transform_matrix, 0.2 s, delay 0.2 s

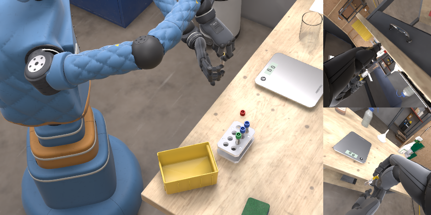R 627 -176 125, 0 0 -100, 54 -84 0, 6, tips 16 34 123, 24 57 124, 6 57 123, -14 43 56. L 644 -180 62, 85 -53 0, 53 84 7, 0, tips 67 -95 79, 27 -81 105, 6 -85 110, -16 -79 106. Camera 314 -1375 1409, 5 62 -78, 98 -17 -7
right matrix: 0.840 0.542 0.001 0.627 0.542 -0.840 0.002 -0.176 0.002 -0.001 -1.000 0.125; gripper: 0.006; thumb: 0.016 0.034 0.123; index: 0.024 0.057 0.124; middle: 0.006 0.057 0.123; ring: -0.014 0.043 0.056
left matrix: 0.042 0.530 0.847 0.644 0.058 0.845 -0.532 -0.180 -0.997 0.071 0.004 0.062; gripper: 0.000; thumb: 0.067 -0.095 0.079; index: 0.027 -0.081 0.105; middle: 0.006 -0.085 0.110; ring: -0.016 -0.079 0.106

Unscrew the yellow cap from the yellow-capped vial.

right matrix: 0.840 0.542 0.001 0.626 0.542 -0.840 0.002 -0.176 0.002 -0.002 -1.000 0.125; gripper: 0.000; thumb: 0.021 0.064 0.111; index: 0.023 0.042 0.118; middle: 0.006 0.043 0.116; ring: -0.013 0.043 0.057
left matrix: 0.038 0.529 0.848 0.670 0.059 0.845 -0.531 -0.189 -0.998 0.071 0.001 0.062
